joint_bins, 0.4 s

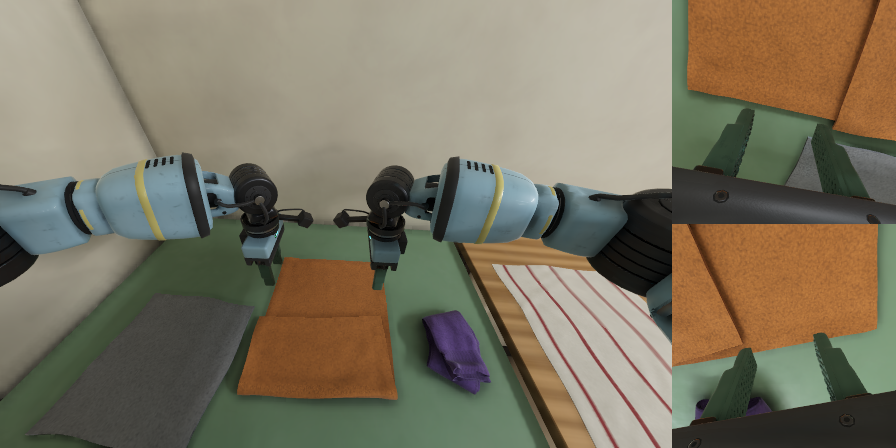R joints 121 24 -96 91 -86 86 -21, 527 -90 927, -1 1 -100, 100 -5 -2, 52. L joints 124 30 -101 92 -83 83 -33, 538 144 926, -1 0 -100, -100 6 1, 52. Torso joints 406. Base. Head 0 38. Camera 200 0 1324, 79 0 -62, 0 -100 0

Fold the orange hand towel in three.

118 101 128 50 127 127 78 129 113 95 131 47 128 129 81 127 128 128 128 128 128 128
